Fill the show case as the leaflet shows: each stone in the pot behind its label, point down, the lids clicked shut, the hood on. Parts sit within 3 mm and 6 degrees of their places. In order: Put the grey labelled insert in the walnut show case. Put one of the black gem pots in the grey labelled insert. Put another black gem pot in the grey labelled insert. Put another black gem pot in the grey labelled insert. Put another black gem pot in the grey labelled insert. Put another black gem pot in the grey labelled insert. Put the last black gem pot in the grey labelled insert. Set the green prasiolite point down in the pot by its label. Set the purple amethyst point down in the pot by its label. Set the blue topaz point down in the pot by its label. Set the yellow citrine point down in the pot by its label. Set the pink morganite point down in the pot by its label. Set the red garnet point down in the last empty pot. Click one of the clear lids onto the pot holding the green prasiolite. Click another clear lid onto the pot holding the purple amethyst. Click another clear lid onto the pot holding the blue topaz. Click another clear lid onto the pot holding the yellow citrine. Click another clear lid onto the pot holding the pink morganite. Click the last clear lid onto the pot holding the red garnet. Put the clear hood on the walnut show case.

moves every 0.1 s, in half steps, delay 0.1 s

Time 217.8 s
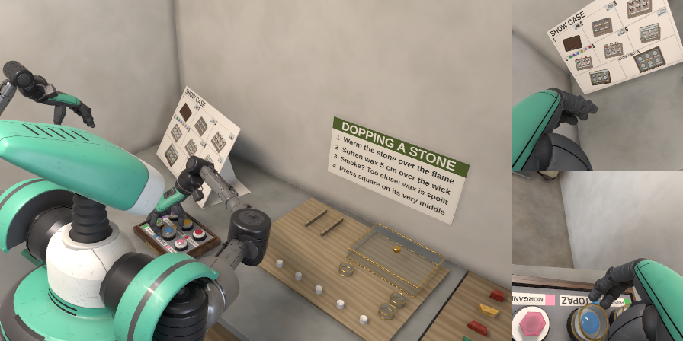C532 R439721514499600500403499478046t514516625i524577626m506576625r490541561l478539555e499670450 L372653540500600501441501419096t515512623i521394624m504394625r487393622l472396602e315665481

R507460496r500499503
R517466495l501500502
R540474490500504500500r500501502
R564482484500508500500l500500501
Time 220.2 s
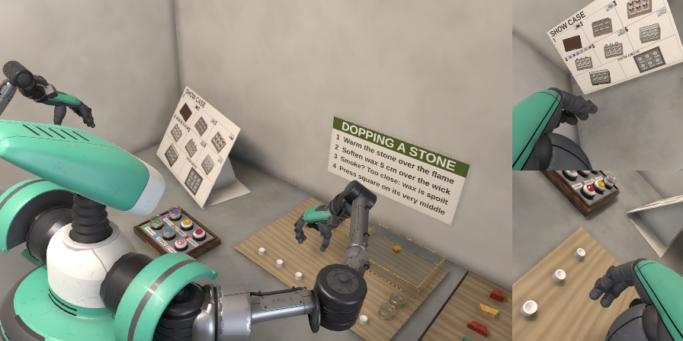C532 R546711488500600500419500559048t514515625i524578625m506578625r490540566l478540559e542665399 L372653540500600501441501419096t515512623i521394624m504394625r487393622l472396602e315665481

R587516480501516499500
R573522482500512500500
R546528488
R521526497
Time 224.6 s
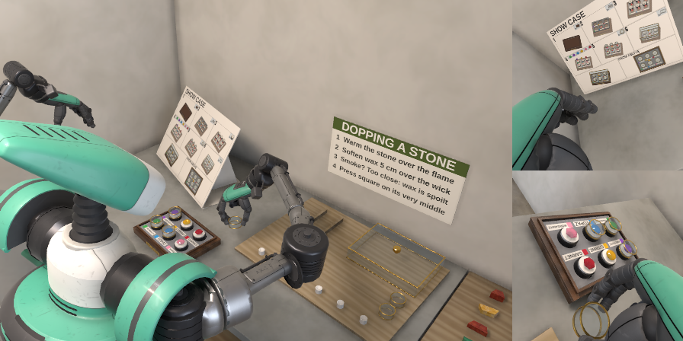C532 R487710513501600500403501524032t515523624i524571625m506571625r490543556l478542551e528665428 L372653540500600501441501419096t515512623i521394624m504394625r487393622l472396602e315665481

R401502534501480501500e439500558
R401504534500482500500e431502558
R402504535501482499500e425500555
R412512531501486499500e429504546
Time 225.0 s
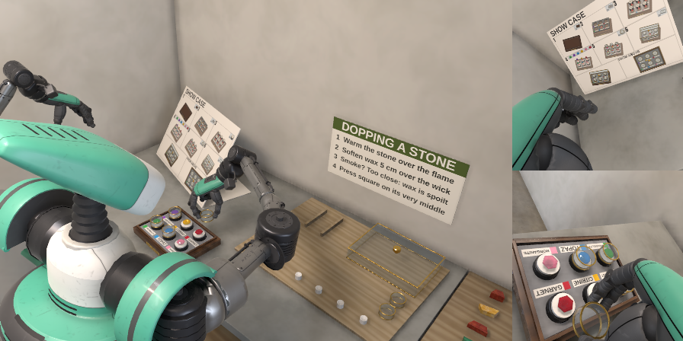C532 R465711520501600499400501509032t515523624i524571625m506571625r490543556l478542551e514664441 L373653540500600501441501419096t515512623i521394624m504394625r487393622l472396602e315665481

R427516526503492500500e440506536
R451520518
R476524509
R491516502500500500500
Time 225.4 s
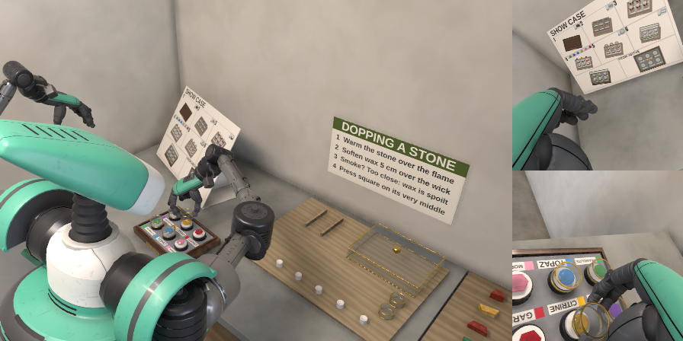C532 R452715526501600500400501504032t515523624i524571625m506571625r490543556l478542551e501666449 L372653540500600501441501419096t515512623i521394624m504394625r487393622l472396602e315665481

hold
hold
hold
R504502499504500504500
R507506496505500506500
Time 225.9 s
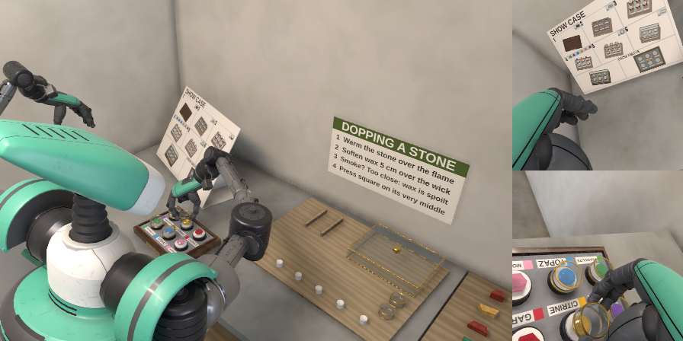C532 R451716526501600500400501504032t515523624i524571625m506571625r490543556l478542551e500667450 L372653540500600501441501419096t515512623i521394624m504394625r487393622l472396602e315665481

R504510496
R500512497500500503500
R499512499
R500510500
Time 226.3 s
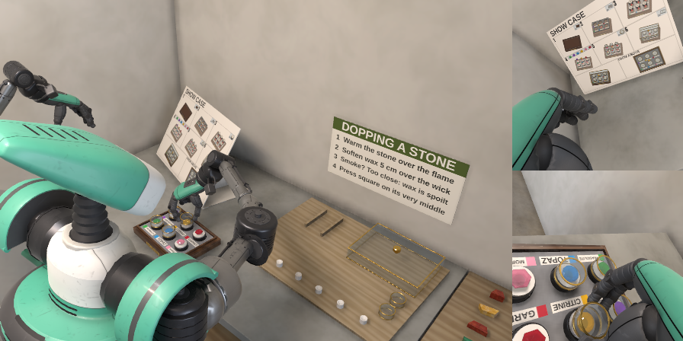C532 R452718525498600502400498504032t515523624i524571625m506571625r490543556l478542551e502669448 L373653540500600501441501419096t515512623i521394624m504394625r487393622l472396602e315665481

R500508500
R500506500
R500506500
R500506500
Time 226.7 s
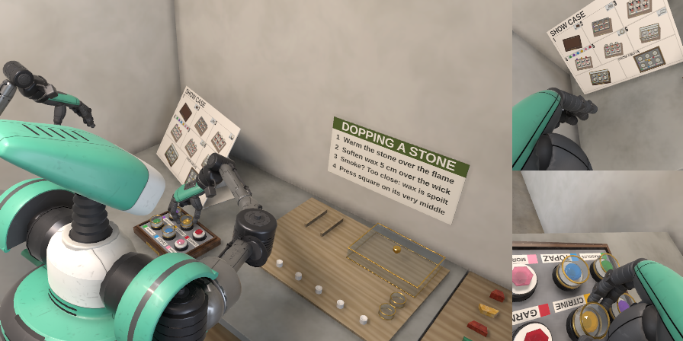C532 R452720525498600502400498504032t515523624i524571625m506571625r490543556l478542551e502670448 L372653540500600501441501419096t515512623i521394624m504394625r487393622l472396602e315665481

R500510500
R500512500
R501516499
R501520499
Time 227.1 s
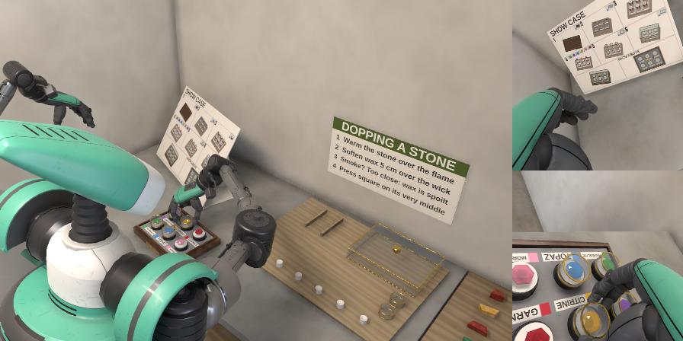C532 R452721525497600502400497504032t515523624i524570625m506571625r490543556l478542551e502671448 L372653540500600501441501419096t515512623i521394624m504394625r487393622l472396602e315665481

R500526500
R500528500
R501526499
hold
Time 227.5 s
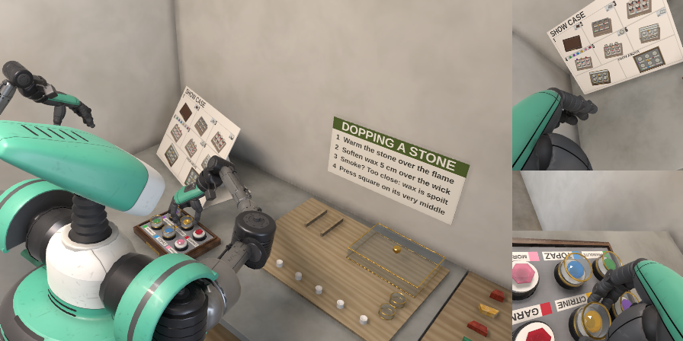C532 R451722525497600503400497504032t514523624i523569625m506570624r490543556l478542551e502671448 L372652539500600501441501419096t515512623i521394624m504394625r487393622l472396602e315665481

hold
R503510500
R503498500t502519495i499492498m500493498
R503496500t501506499i500497499m500497499
R501494499t500499500i500500499m500500499
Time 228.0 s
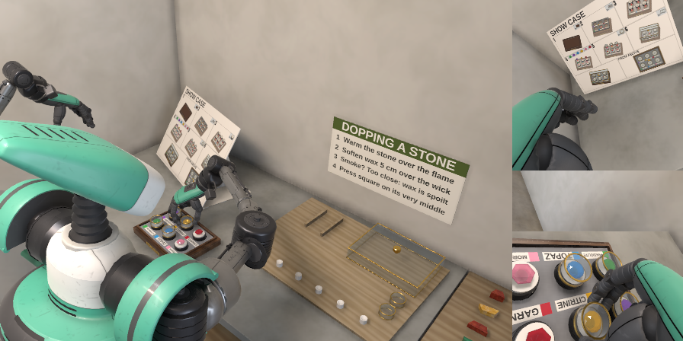C532 R452722525497600502400497503032t514523624i524570625m506570625r490543556l478542551e502671448 L372653540500600501441501419096t515512623i521394624m504394625r487393622l472396602e315665481

Rt500498500i500501500m500501500
Rt500499500i500502500
R500498500t500499500i500502500m500502500
Rt500496500i500504500m500504500
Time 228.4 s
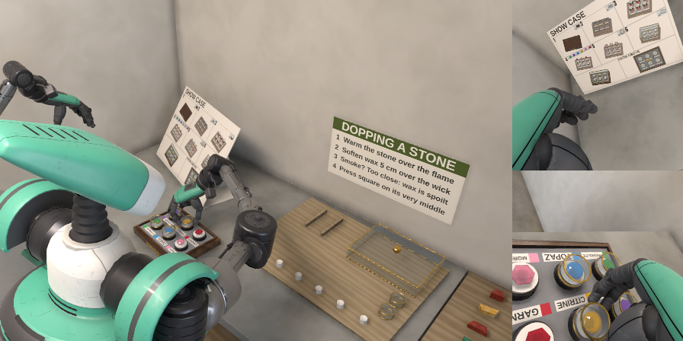C532 R452721525498600502400498504037t514520624i524572625m506572625r490543556l478542551e502671448 L372653540500600501441501419096t515512623i521394624m504394625r487393622l472396602e315665481

Rt500497500
Rr500498502l500499502
R500498500r500499504l501497503
R501486499i500501500m500501500r501497505l501498505e504486499
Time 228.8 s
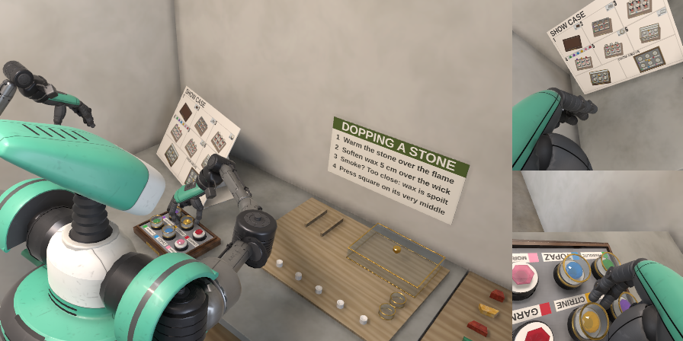C532 R452721525498600502400498504043t514517624i524575625m506575625r490542556l478541551e502671448 L372653540500600501441501419096t515512623i521394624m504394625r487393622l472396602e315665481

R504474496r500499506
R510472488l500500502
R515478478499500499500t501500500r500501503l500500502
R524486464497500497500r500500502
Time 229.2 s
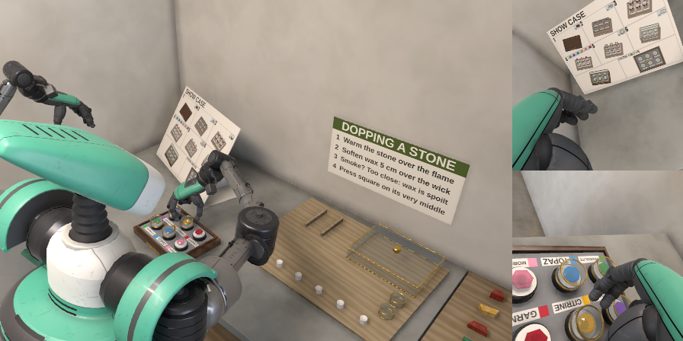C532 R453717524498600502400498503045t514517624i524576625m506576625r490540563l479539556e504668447 L372653540500600501441501419096t515512623i521394624m504394625r487393622l472396602e315665481

R529492455497500497500r500500502l500500502
R527494456
R521498464499498499500r500500501l501500502
R512500481
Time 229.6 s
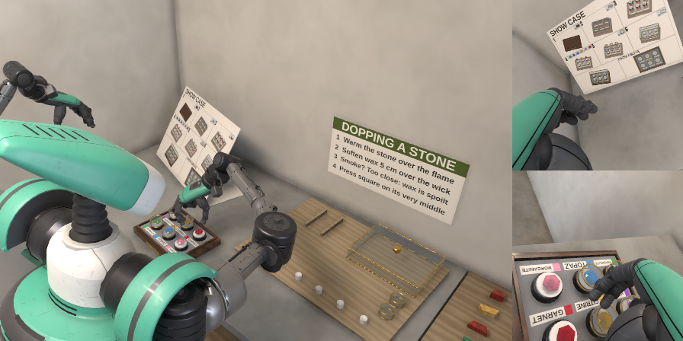C532 R458714516500600502400500504045t515517624i524576625m506576625r490540565l478539558e514667441 L372653540500600501441501419096t515512623i521394624m504394625r487393622l472396602e315665481

hold
hold
Rt500503500i500498500m500498500
Rt500508500i500493500m500493500
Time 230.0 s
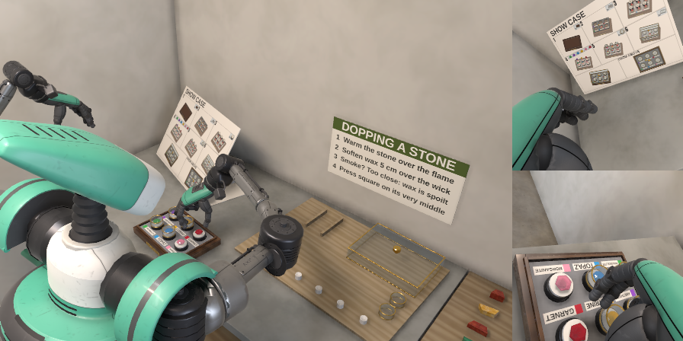C532 R460714513500600501400500503045t515517624i524576625m506576625r490540566l479539560e516668440 L372653540500600501441501419096t515512623i521394624m504394625r487393622l472396602e315665481

Rt500512500i500489500m500489500
Rt500511500i500489500m500489500
Rt500510500i500489500m500489500
Rt500502500i500498500m500499500
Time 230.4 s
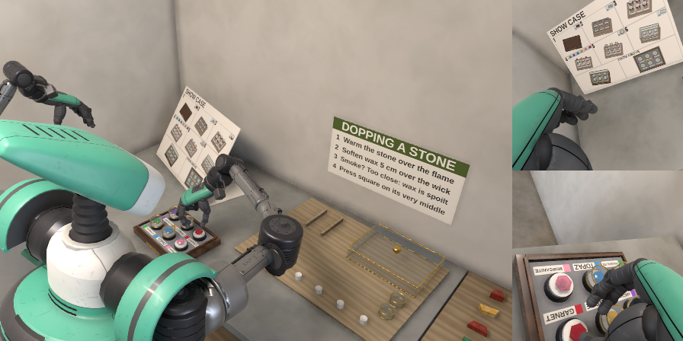C532 R460714513500600501400500503023t515528624i524566625m506566625r490540566l479539560e516668440 L372653540500600501441501419096t515512623i521394624m504394625r487393622l472396602e315665481

Rt500506498i499498499m500498499r500500499l500500499
Rt500501500i500499500m500499500r500500501l499500500
Rt500503501i500497501m500497501r500500501l499500500
Rt500501501m500497501l500500501
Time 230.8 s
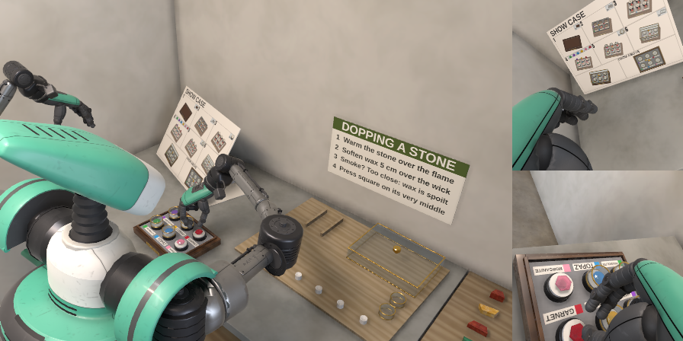C532 R460714513500600501400500503013t515534624i524561625m506561625r490540566l478539559e516668440 L372653540500600501441501419096t515512623i521394624m504394625r487393622l472396602e315665481

Rt500502500i500499500m500499500r500500499l501500500
Rt501512496i499494498m500494498r500500498l501500498
Rt500502500i500498500m500498500r500500499l501500500
Rt500503499i500498499m500498499l501500500
Rt500506498i499496499m500497499r500501498l500501498
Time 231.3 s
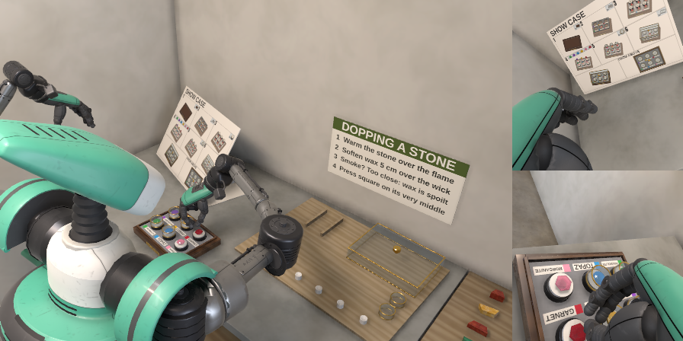C532 R460715513500600501400500503000t516541623i523556625m506556624r490540565l479539559e516668440 L372653540500600501441501419096t515512623i521394624m504394625r487393622l472396602e315665481

Rt499497501i500501501m500501501r500500501l500500501
Rl500500501
hold
hold
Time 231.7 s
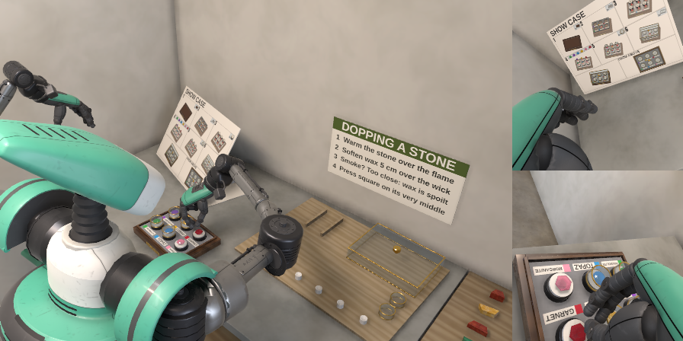C532 R460715513500600501400500503003t515539624i523557626m506557625r490540566l479539559e516668440 L372653540500600501441501419096t515512623i521394624m504394625r487393622l472396602e315665481

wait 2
R499508499
R499514499e500500500
R501514499
R501508501
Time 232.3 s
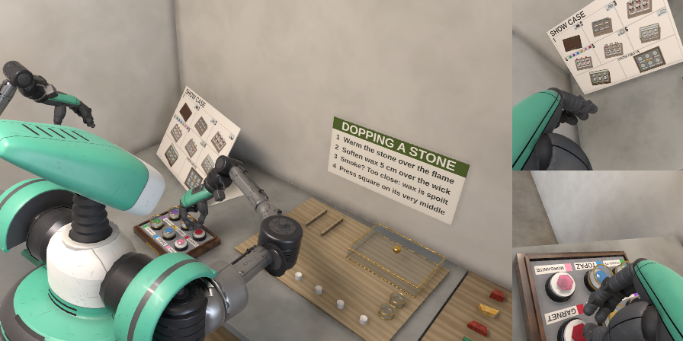C532 R460716513500600501400500503006t515537624i523557626m506557625r490540566l479539560e516668440 L372653540500600501441501419096t515512623i521394624m504394625r487393622l472396602e315665481

R500506500
R500504500
R501504499
R501504499
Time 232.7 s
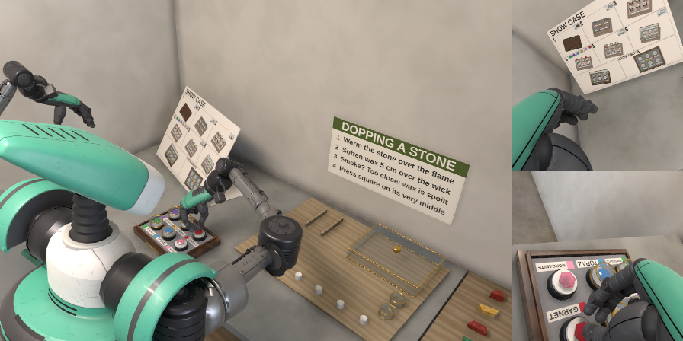C532 R460718513500600501400500503006t515537624i523557626m506557625r490540566l479539560e516668440 L372653540500600501441501419096t515512623i521394624m504394625r487393622l472396602e315665481

R500504500
hold
R499502499
hold
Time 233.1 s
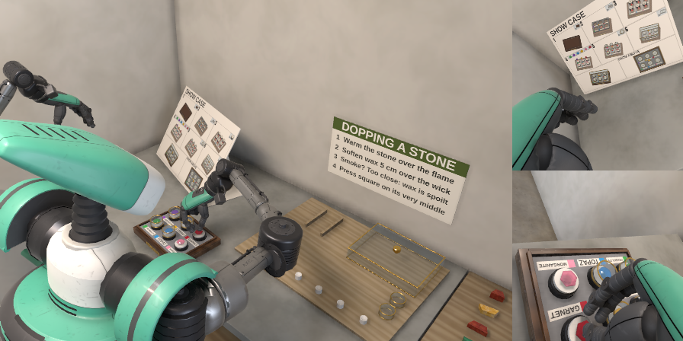C532 R460718513500600501400500503006t515537624i523557626m506557625r490540566l479539560e516669440 L372653540500600501441501419096t515512623i521394624m504394625r487393622l472396602e315665481

R500494500t501500500
R500486500t501498500i500502500m500502500
R500480500t501492500i500508500m500508500
R500480500t500487500i500513500m500513500
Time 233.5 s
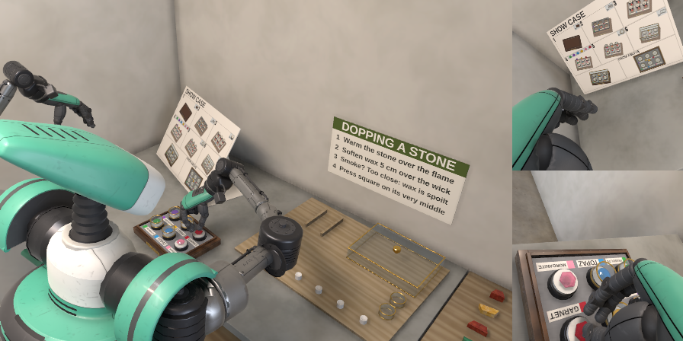C532 R460717513500600501400500503007t515536624i524558626m506558626r490540566l479539560e516668440 L372653540500600501441501419096t515512623i521394624m504394625r487393622l472396602e315665481

R503486500t500488500m500511500
R504492502
R507496502t500497500
R507496502
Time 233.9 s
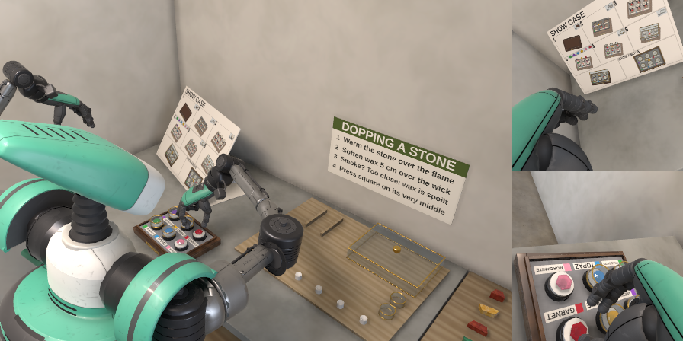C532 R460714513500600501400500503032t515523624i524570626m506571625r490540566l479539560e516667440 L372653540500600501441501419096t515512623i521394624m504394625r487393622l472396602e315665481

R508496500
R507496502
hold
hold
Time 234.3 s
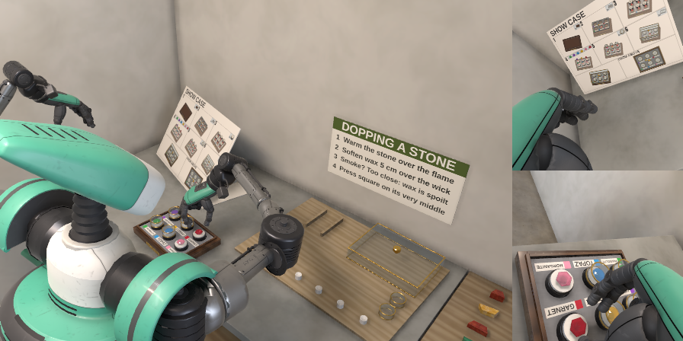C532 R462714514500600501400500503034t515522624i524571626m506571625r490540566l479539560e516667439 L372653540500600501441501419096t515512623i521394624m504394625r487393622l472396602e315665481

hold
R503488497t500496500i500505500m500505500
R509480495t500493500i500508500m500508500
R526484484
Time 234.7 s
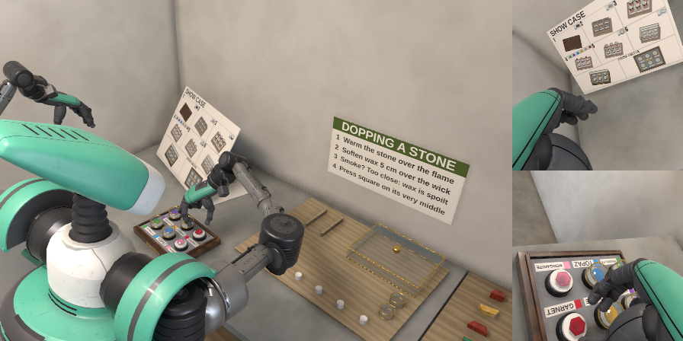C532 R462712514500600501400500503038t515520624i524573626m506574626r490540566l479539560e516667439 L372653540500600501441501419096t515512623i521394624m504394625r487393622l472396602e315665481

R545492475500502500500e535492468
R567496463500504500500e547494454
R584498456500508500500e555498442
R591500449499512501500e557502429
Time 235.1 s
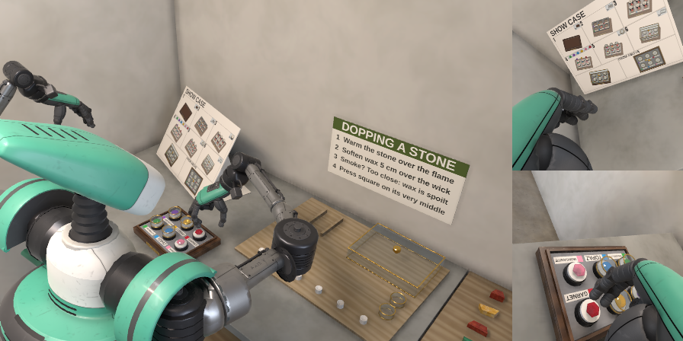C532 R473710508501600502400500505049t515515624i524579626m506579626r490540566l479539560e523665433 L372653540500600501441501419096t515512623i521394624m504394625r487393622l472396602e315665481

R593500448497516500500e551502426
R593498450499518499500e546500423
R593498450500518500500e540500423
R594498449499518501500e535498422
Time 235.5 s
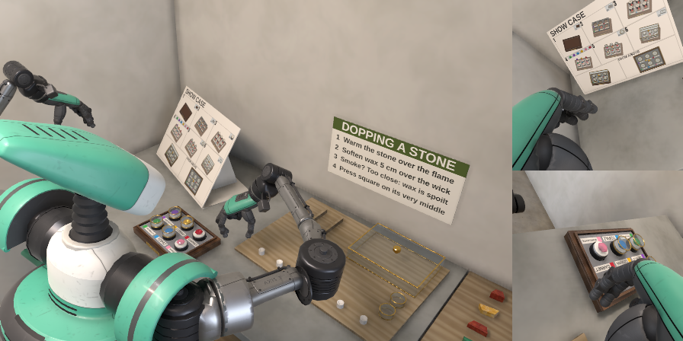C532 R494710497501600501401501517049t515515624i524579626m506579626r490540566l479539560e535665417 L372653540500600501441501419096t515512623i521394624m504394625r487393622l472396602e315665481

R594500449497518500500e527498426
R594500449499518499500e522498429
R593498450499518499500e516498431
R591498449500518500500e513494437
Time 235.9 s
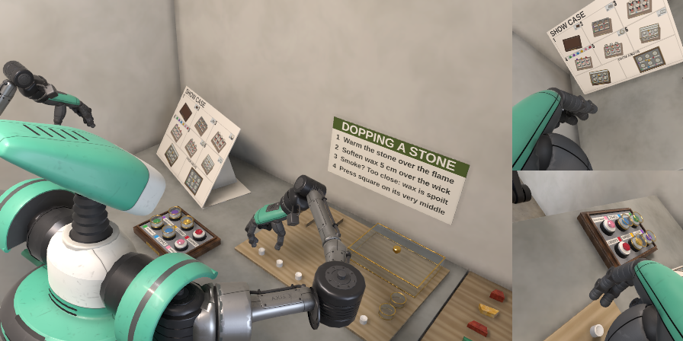C532 R514710485501600501405500530049t515515624i524579626m506579626r490540566l479539560e541665401 L373653540500600501441501419096t515512623i521394624m504394625r487393622l472396602e315665481

R593500448500518500500
R594500449500518500500
R593500450497518500500
R593500450497518500500
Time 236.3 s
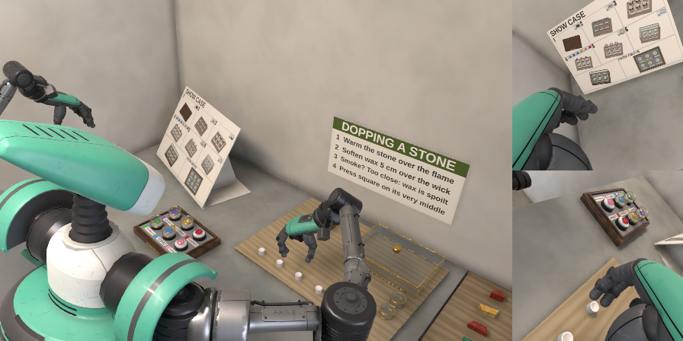C532 R534710474501600501410500543049t515515624i524579626m506579626r490540566l479539560e543665387 L372653540500600501441501419096t515512623i521394624m504394625r487393622l472396602e315665481

R594500449499518499500
R594498449500518500500e499492466
R593500450500518500500e498490472
R593500450500518500500
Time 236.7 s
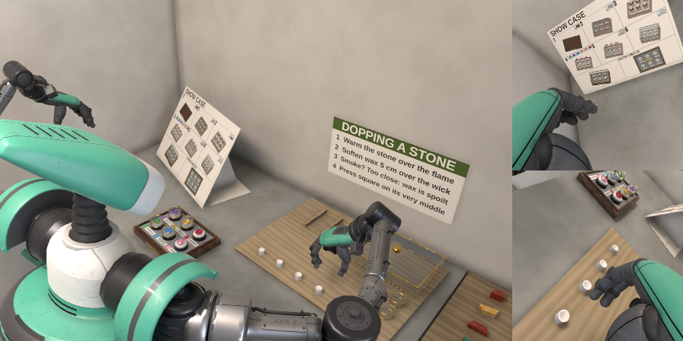C532 R554710463500600500417500555049t515515624i524579626m506579626r490540566l479539560e543664378 L372653540500600501441501419096t515512623i521394624m504394625r487393622l472396602e315665481

R594502449499518499500
R594502449499518499500
R591508449499516499500
R581514456499512499500
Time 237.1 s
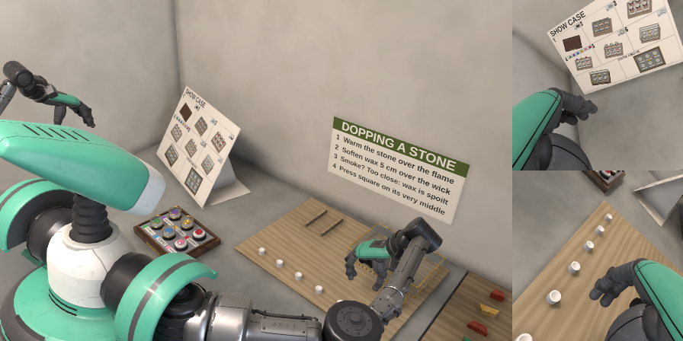C532 R574711452500600500425500566049t515515624i524579626m506579626r490540566l479539560e543664375 L372653540500600501441501419096t515512623i521394624m504394625r487393622l472396602e315665481

R567522463499508499500
R542528478
R522528491
R507518499
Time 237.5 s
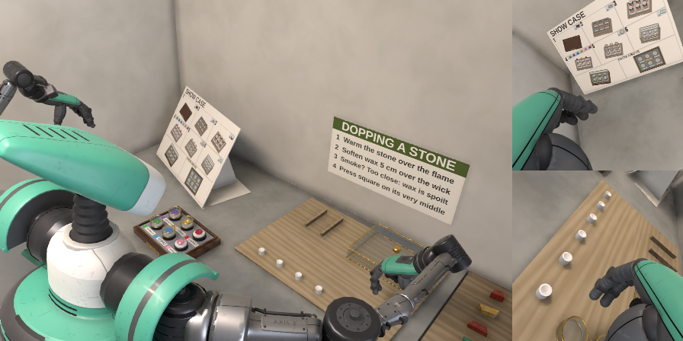C532 R586716445500600500428500569049t515515624i524579626m506579626r490540566l479539560e543666379 L373653540500600501441501419096t515512623i521394624m504394625r487393622l472396602e315665481

R501506499
hold
hold
R501512501
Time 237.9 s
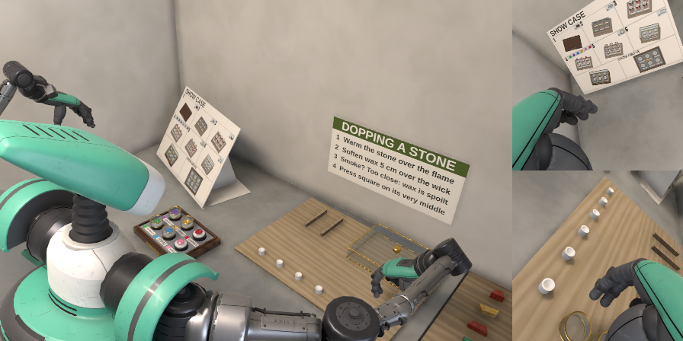C532 R587717445501600500428501569049t515515624i524579626m506579626r490540566l479539560e543666380 L372653540500600501441501419096t515512623i521394624m504394625r487393622l472396602e315665481

R501524501
R501534501e498504504
R500538503503500500500t500504500i500496500m500497500
R499534501t500506500i500494500m500495500
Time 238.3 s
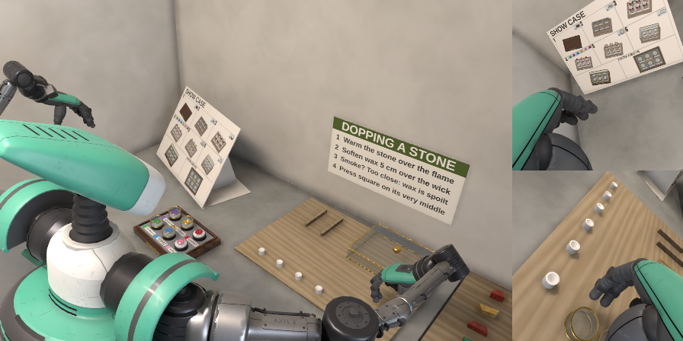C532 R587723445501600500428501569049t515515624i524579626m506579626r490540566l479539560e543667380 L373653540500600501441501419096t515512623i521394624m504394625r487393622l472396602e315665481

R500526500t500506500i500494500m500495500
R500514500t500505500i500493500m500495500
Rt500504500i500493500m500495500
Rt500499500i500498500m500495500
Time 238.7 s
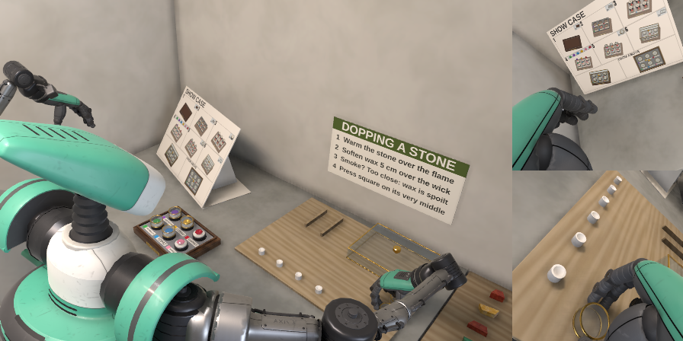C532 R587728446501600501428500569036t515521625i524571626m506573626r490540566l479539560e543669381 L373653540500600501441501419096t515512623i521394624m504394625r487393622l472396602e315665481

Rt500504499i500496499m500498499
Rt501514497i499492498m500495498r500500498l500500498
Rt502524494i499488497m500492497r500500497
Rr500500497l501500497
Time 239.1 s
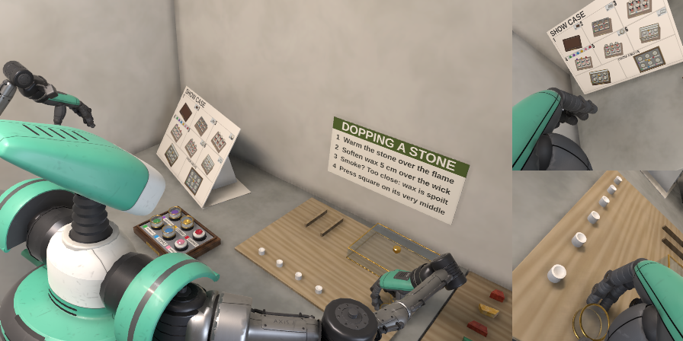C532 R587728446501600501428500569033t515522624i524569626m506571625r490540565l479539559e543669381 L372653540500600501441501419096t515512623i521394624m504394625r487393622l472396602e315665481

Ri498487497m500490497r500500497
R500496500r500500497l501501498
R500480500r500500497l500500498
R500462500
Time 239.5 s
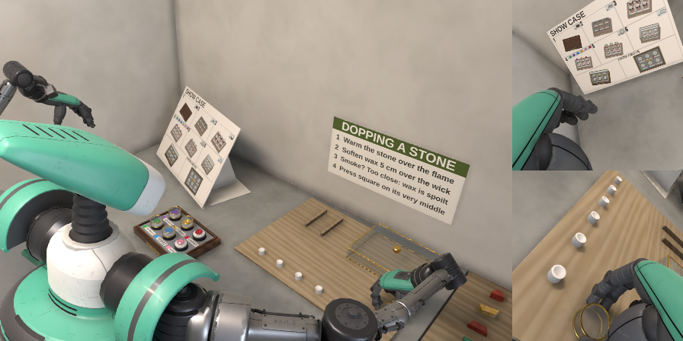C532 R587727445501600501428500569032t515522624i524569626m506570625r490540562l479540556e543669381 L372653540500600501441501419096t515512623i521394624m504394625r487393622l472396602e315665481

R491444502t503522494r500500497l500500498
R478436509500498500500
R454442518500494500500r500501497l500501498
R429456529499488501500
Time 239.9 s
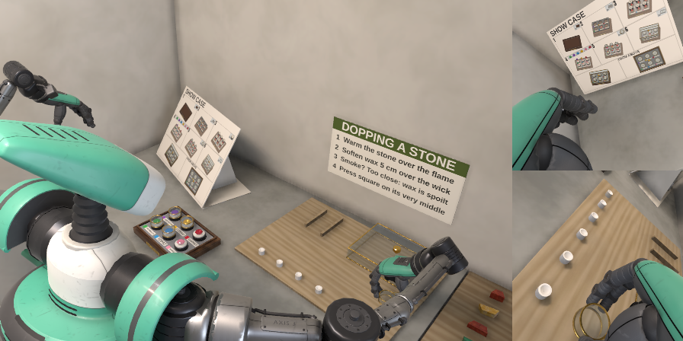C532 R584715447501600501427500569032t515522624i524569626m506570625r491540559l479540553e543666378 L372653540500600501441501419096t515512623i521394624m504394625r487393622l472396602e315665481

R413470536499484501500t503523494i498487496l500501498e498486480
R403482540500480500500t503525493i498486496m500489496r499501499
R401492539501478501500l500501499
R401496539500476503500r499501499
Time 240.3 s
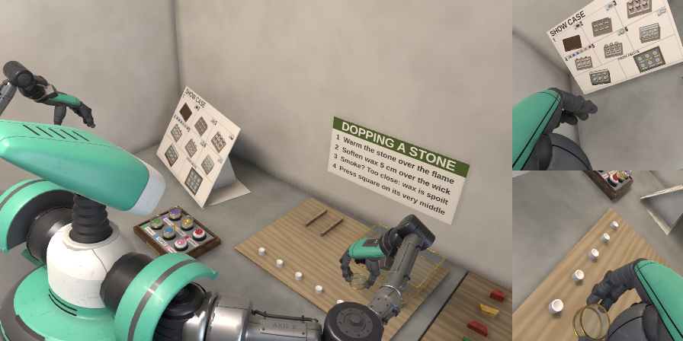C532 R565710455502600501419501559032t515522624i524569626m506570625r490541557l478541551e543663374 L372653540500600501441501419096t515512623i521394624m504394625r487393622l472396602e315665481

R402500541500478503500r500502499
R400500542501478501500
R400500542501478501500e502498526
R401500539499478501500
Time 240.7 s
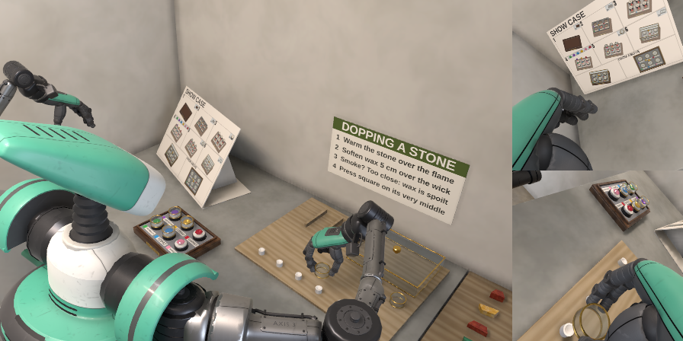C532 R544710464501600501410500544032t515522624i524569626m506570625r490543556l478542551e543665377 L373653540500600501441501419096t515512623i521394624m504394625r487393622l472396602e315665481

R401498539500478500500
R401500539501478501500
R402498541501476501500
R402498541500476500500e494502562
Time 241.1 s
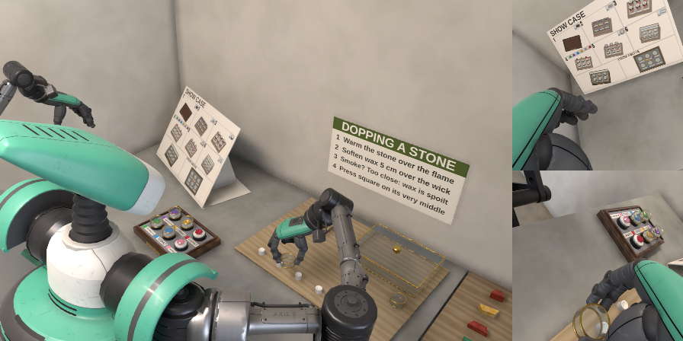C532 R522710472501600501404500529032t515522624i524569626m506570625r490543556l478542551e543665385 L372653540500600501441501419096t515512623i521394624m504394625r487393622l472396602e315665481

R402500541500478500500e491496565
R401500539501478501500e489498565
R401500539501478501500e483502573
R402498541500478500500e477504575
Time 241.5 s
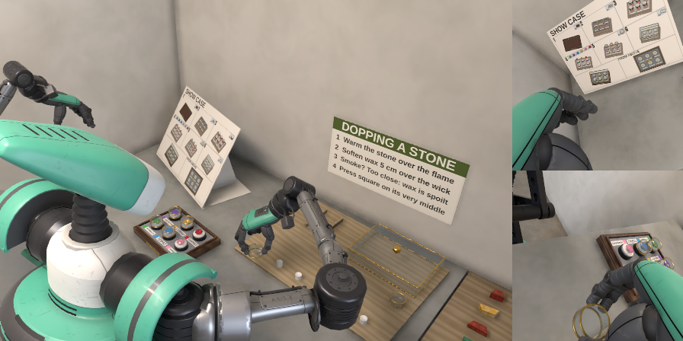C532 R501710481500600501401500511032t515522624i524569626m506570625r490543556l478542551e541665399 L372653540500600501441501419096t515512623i521394624m504394625r487393622l472396602e315665481

R402498541500478500500e471502578
R401500539501478501500e465504578
R402500541501478501500e458502579
R402498541500478500500e450500581
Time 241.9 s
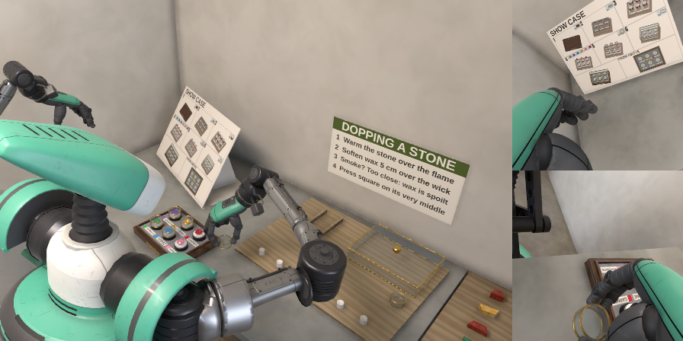C532 R480710490500600500400500495032t515522624i524569626m506570625r490543556l478542551e535666416 L372653540500600501441501419096t515512623i521394624m504394625r487393622l472396602e315665481

R401502539500480500500e444500578
R402506538501482501500e439502572
R412510534501486501500e442506558
R426516529501492501500e448506547
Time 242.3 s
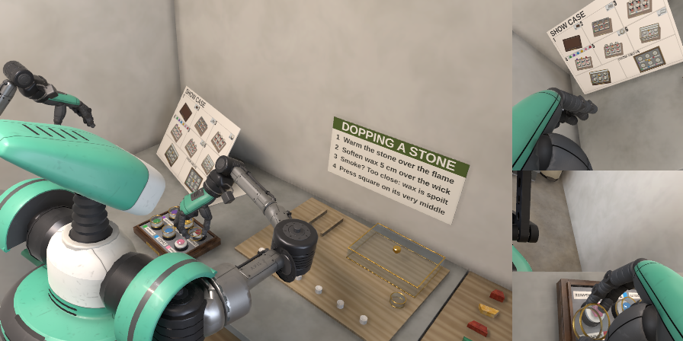C532 R459710499500600500402500480032t515522624i524569626m506570625r490543556l478542551e523666433 L372653540500600501441501419096t515512623i521394624m504394625r487393622l472396602e315665481

R452522519501496499500
R477522510
R493514504t504525493
hold
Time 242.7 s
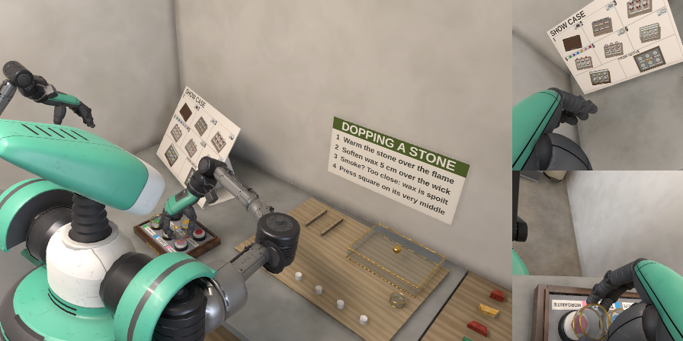C532 R450715503501600500403501478032t515522624i524569626m506570625r490543556l478542551e515667441 L372653540500600501441501419096t515512623i521394624m504394625r487393622l472396602e315665481

R499500499501500501500
hold
hold
R500506497499500501500
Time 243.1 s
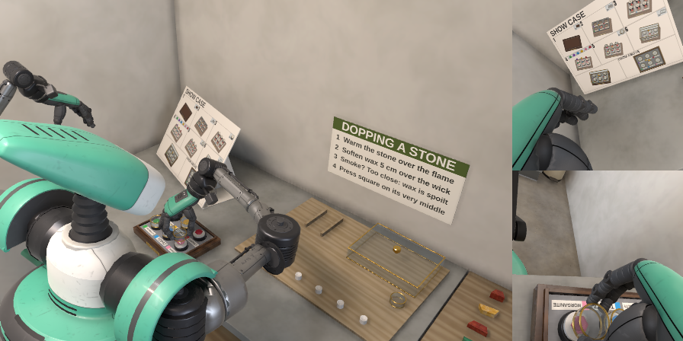C532 R450715503500600501403500478032t516522624i524569626m506570625r490543556l478542551e515668441 L372653540500600501441501419096t515512623i521394624m504394625r487393622l472396602e315665481

R500514494
R502516496
R501516499
R500512500
